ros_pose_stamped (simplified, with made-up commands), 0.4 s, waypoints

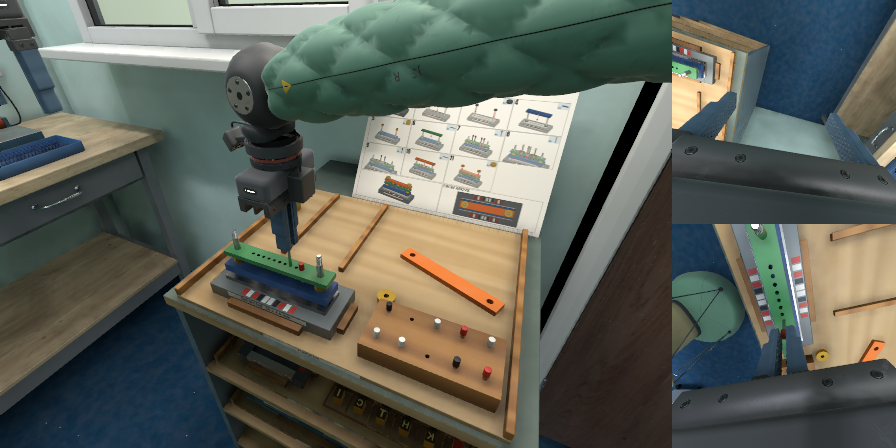R 645 49 139, 0 0 -100, 100 -8 0, 7. L 589 404 324, 0 0 -100, 0 100 0, 110. Base. Camera 309 -170 431, 76 32 -56, 37 -93 -3
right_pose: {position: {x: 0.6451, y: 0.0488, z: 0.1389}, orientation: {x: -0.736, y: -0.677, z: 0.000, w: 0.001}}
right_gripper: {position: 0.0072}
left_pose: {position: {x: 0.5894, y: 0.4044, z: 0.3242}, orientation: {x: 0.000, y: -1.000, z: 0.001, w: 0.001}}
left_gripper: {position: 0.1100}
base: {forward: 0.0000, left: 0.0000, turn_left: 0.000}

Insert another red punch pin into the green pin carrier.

right_pose: {position: {x: 0.6452, y: 0.0486, z: 0.1286}, orientation: {x: -0.736, y: -0.677, z: 0.000, w: 0.001}}
right_gripper: {position: 0.0002}
left_pose: {position: {x: 0.5894, y: 0.4043, z: 0.3243}, orientation: {x: 0.000, y: -1.000, z: 0.000, w: 0.001}}
